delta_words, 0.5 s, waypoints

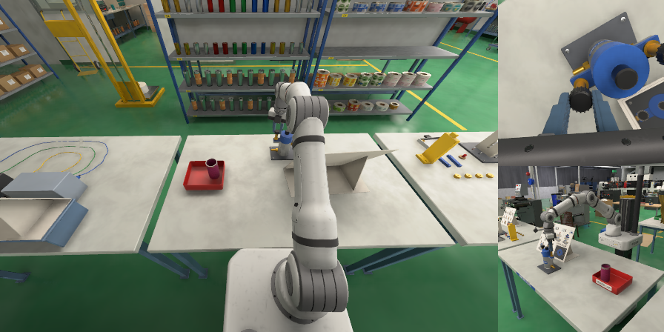R 158 566 760, 0 100 0, 92 0 -38, 27. Base. Head 0 49. Camera 1604, 0 75 66, 100 0 0

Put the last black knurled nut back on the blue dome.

R down 2 near 1 cw 63 close 27 B500500500
